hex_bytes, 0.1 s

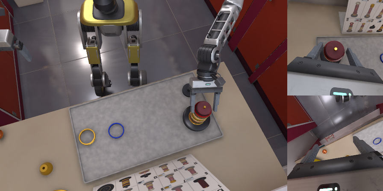R -452 647 417, 0 100 0, 100 0 4, 110. L 238 782 282, 4 71 -71, -100 0 -5, 76. Base. Camera 1738, 1 92 39, 100 -1 0

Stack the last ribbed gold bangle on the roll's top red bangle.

80080080080080080000084E80F7A68008008004FA800800800
